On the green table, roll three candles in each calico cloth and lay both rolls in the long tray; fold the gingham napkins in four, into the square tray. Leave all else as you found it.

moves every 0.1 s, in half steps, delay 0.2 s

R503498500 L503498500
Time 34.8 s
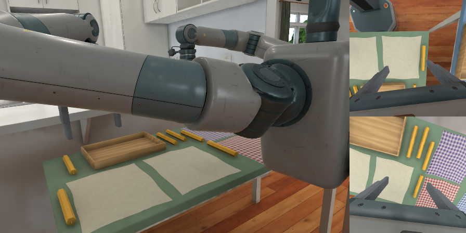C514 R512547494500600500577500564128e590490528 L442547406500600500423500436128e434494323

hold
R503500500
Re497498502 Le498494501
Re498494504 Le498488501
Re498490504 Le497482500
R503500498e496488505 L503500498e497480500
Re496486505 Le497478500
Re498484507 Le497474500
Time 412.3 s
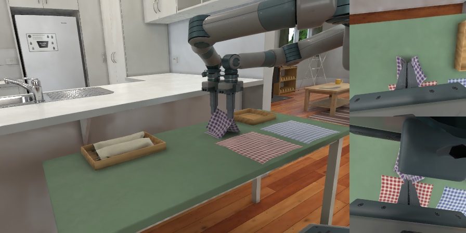C514 R565575533500600501581500559002e646503558 L548575556500600500581500559002e527477479

R513440500 L508436507e501466504
R513442500 L508440507e502468506
R512454499 L508452507e504474509
R510466500 L505464506
R507480500 L504476505
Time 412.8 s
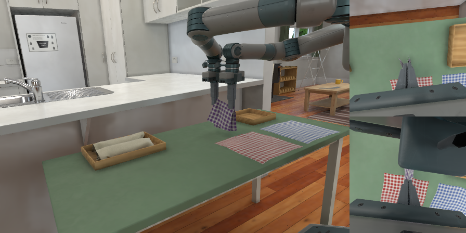C514 R566563534500600501581500559002e647497561 L549563557500600500581500559002e526470479

R506490498
hold
hold
hold
hold
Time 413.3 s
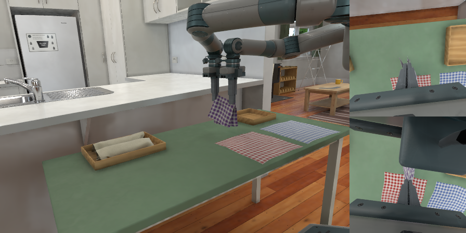C514 R567559534500600501581500559002e647496562 L550560557500600500581500559002e526468479

hold
hold
hold
hold
hold
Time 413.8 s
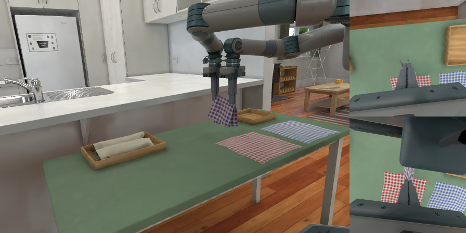C514 R567559534500600501581500559002e647496562 L550559557500600500581500559002e526468479

hold
hold
hold
hold
hold
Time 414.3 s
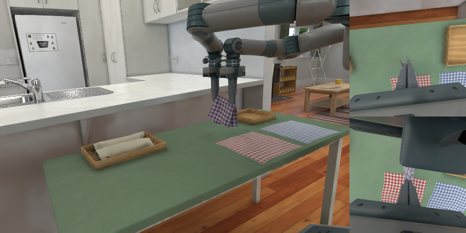C514 R567559534500600501581500559002e647496562 L550559557500600500581500559002e526468479

hold
R510498503497496500500 L503496508501496502500
R517496512497494500500 L508492514501492502500
R528492527497488500500 L515488524501488502500
R539490539496482498500 L521484532501482502500
R547486553496476498500 L527482540503478500500
R553486561496474498500e548486544 L532482546503474500500
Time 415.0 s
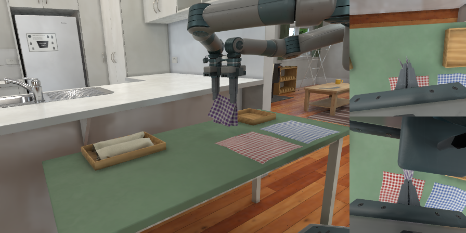C514 R570558538500600500577500563002e651495565 L552558560500600500577500563002e528468481

R555488567499472498500 L533484550500472500500
R555490567499472498500 L533486550500470500500
R551492569499470498500 L533490550501470502500
R550496570499470498500 L531492549503470500500e537500547
R551498575502470499500 L531494552504470499500
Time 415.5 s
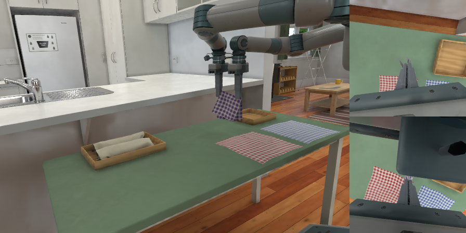C514 R580556551500600499564501577002e662493575 L558556570500600500564500577002e534468490

R551498579503468498500 L531496552504468499500
R551498585506466498500 L531496554506466498500
R550498587505464496500 L532496556506464498500
R550498590506464498500e548480527 L530496557506464498500
R548498591506464498500 L532496556507464500500
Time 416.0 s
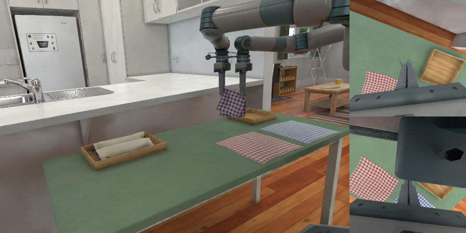C514 R589556568501600501544498590002e673491581 L564555581501600503544497590002e542468498

R547498590506464498500 L532496556507464500500
R544500589508464497500 L533496555509464498500
R542498586506464498500 L532496553508464497500
R538498584506464498500 L530498550507464500500
R535498581504464499500 L530498547506464501500
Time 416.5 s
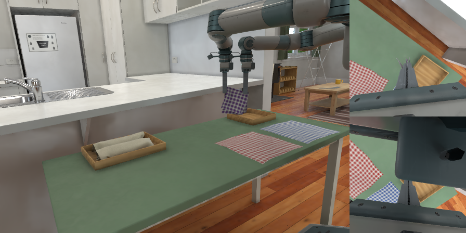C514 R598556586501600506520494598002e683487586 L570555593501600508520492598002e550470506

R534500579507464500500 L531498544506464501500
R533502580508464501500 L531498544508464501500e551504539
R530502580510464503500e534490512 L533500545510464503500
R530502580510464503500 L532500543510464503500
R527502580511464504500 L532500543510464503500
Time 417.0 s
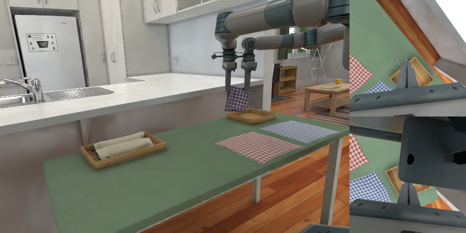C514 R605557603499600510494490599002e691485589 L577555603498599512494488599002e559471513

R526504578511464504500 L531502542511464502500
R523504575512464503500 L530504540512464503500
R521504569512468503500 L528504537512466503500
R517504562512470503500 L528504531512470503500
R515504554511474502500 L522504526511474502500
